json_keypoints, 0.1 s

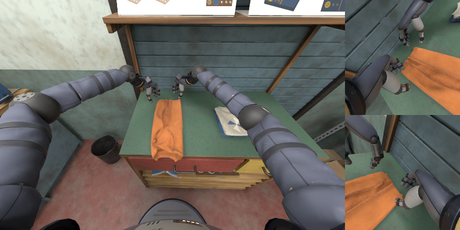R 734 -32 883, -4 19 -98, 88 47 5, 41, tips 15 19 124, 21 75 125, 4 75 125, -12 75 122, -28 78 109. L 680 108 892, -8 -12 -99, -85 53 1, 44, tips 15 -17 125, 21 -76 126, 4 -77 126, -13 -76 122, -28 -79 109. Base. Head 0 47. Camera 130 0 1332, 68 0 -73, 0 -100 0
{"right": {"points": [739.7, -55.2, 1000.2, 707.6, -46.7, 880.9, 761.3, -18.1, 884.1], "thumb": [14.9, 18.8, 124.4], "index": [21.3, 74.6, 125.5], "middle": [3.5, 74.8, 125.2], "ring": [-12.5, 75.1, 121.9], "little": [-27.8, 77.6, 109.4]}, "left": {"points": [690.1, 122.5, 1010.9, 653.2, 125.2, 892.4, 707.8, 91.4, 892.0], "thumb": [14.8, -17.3, 124.8], "index": [21.0, -76.3, 125.7], "middle": [3.8, -76.7, 125.7], "ring": [-12.7, -76.4, 121.6], "little": [-28.0, -78.7, 109.5]}, "base": [0.0, 0.0, 0.000], "head": [-0.002, 0.819]}

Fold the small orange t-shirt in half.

{"right": {"points": [743.0, -56.5, 993.3, 708.9, -45.8, 874.8, 764.3, -20.6, 876.8], "thumb": [15.5, 18.8, 124.4], "index": [21.3, 74.7, 125.5], "middle": [3.6, 74.9, 125.2], "ring": [-12.5, 75.2, 121.9], "little": [-27.8, 77.8, 109.4]}, "left": {"points": [706.5, 117.4, 1002.3, 668.9, 115.9, 884.1, 724.4, 86.1, 883.6], "thumb": [14.7, -16.8, 124.7], "index": [21.1, -76.2, 125.7], "middle": [3.8, -76.1, 125.7], "ring": [-12.7, -77.1, 121.6], "little": [-27.9, -79.4, 109.4]}, "base": [-0.1, 0.0, 0.000]}
